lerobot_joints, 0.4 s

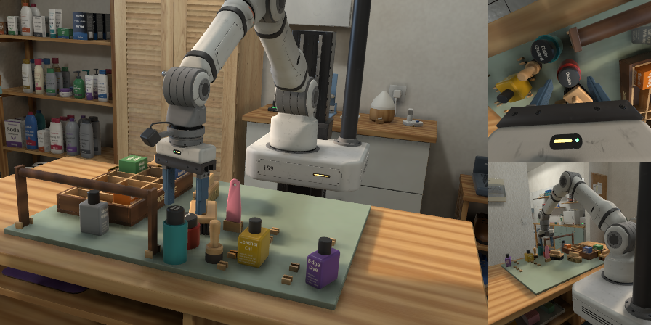R joints 6 45 77 0 57 9, 699 -64 98, -1 0 -100, -26 -97 0, 68. Torso joints 527. Base. Camera 1525 320 440, -92 -30 -27, -32 95 5
{"j1.pos": 5.7, "j2.pos": 45.5, "j3.pos": 77.5, "j4.pos": -0.3, "j5.pos": 57.4, "j6.pos": 9.5, "grip.pos": 62, "t1.pos": 526.6, "forward.pos": 0.0, "left.pos": 0.0, "turn_left.pos": 0.0}

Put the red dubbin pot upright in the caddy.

{"j1.pos": 5.6, "j2.pos": 45.6, "j3.pos": 77.7, "j4.pos": -0.1, "j5.pos": 57.0, "j6.pos": 9.3, "grip.pos": 62, "t1.pos": 526.6, "forward.pos": 0.0, "left.pos": 0.0, "turn_left.pos": 0.0}
